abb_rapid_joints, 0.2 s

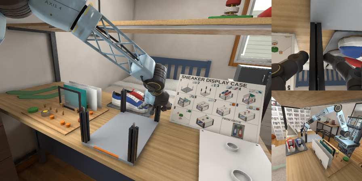R joints 6 29 -16 97 64 38 -172, 876 -138 104, 63 25 -73, -32 95 5, 29, tips 0 -29 179, 30 100 175, 0 23 180, -30 94 177. Torso joints 272. Base. Camera 259 -483 421, 73 61 -31, 65 -76 6
MoveAbsJ [5.9,28.7,-16.2,96.7,64.1,37.6,-172.3], vmax, fine, tool0;
g_MoveTo 28.6;
Set_thumb [0.0,-28.9,179.0];
Set_index [30.3,100.2,175.0];
Set_middle [0.0,23.0,179.8];
Set_ring [-30.3,93.8,176.9];
Set_torso [271.6];
Set_base [0.0,0.0,0.0];

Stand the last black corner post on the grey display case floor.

MoveAbsJ [5.9,28.7,-16.2,96.5,64.0,37.8,-172.1], vmax, fine, tool0;
g_MoveTo 145.3;
Set_thumb [0.0,-87.8,178.2];
Set_index [30.3,95.7,176.3];
Set_middle [0.0,86.3,179.9];
Set_ring [-30.3,91.3,178.1];
